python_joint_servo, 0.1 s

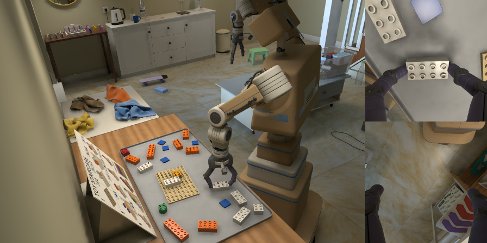R joints 154 22 -115 100 -84 53 69, 348 -213 272, 0 0 -100, 0 100 0, 126, tips 0 -74 146, 0 74 147. L joints 48 139 -80 134 -50 9 -48, 57 546 28, 0 0 -100, 76 65 0, 60, tips 0 41 146, 0 -36 147. Torso joints 354. Base. Camera -360 1306 814, 53 -69 -50, -82 -57 -8
right.servo_j([2.683, 0.380, -2.009, 1.743, -1.459, 0.926, 1.196])
right.gripper.move(0.126)
right.move_thumb(0.000, -0.074, 0.146)
right.move_index(0.000, 0.074, 0.147)
left.servo_j([0.836, 2.423, -1.395, 2.342, -0.877, 0.151, -0.831])
left.gripper.move(0.060)
left.move_thumb(0.000, 0.041, 0.146)
left.move_index(0.000, -0.036, 0.147)
torso.move(0.354)
base.move(0.000, 0.000, 0.000)

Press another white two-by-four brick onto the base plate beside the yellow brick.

left.servo_j([0.827, 2.446, -1.363, 2.350, -0.887, 0.179, -0.825])
left.gripper.move(0.042)
left.move_thumb(0.000, 0.011, 0.138)
left.move_index(0.000, 0.006, 0.130)
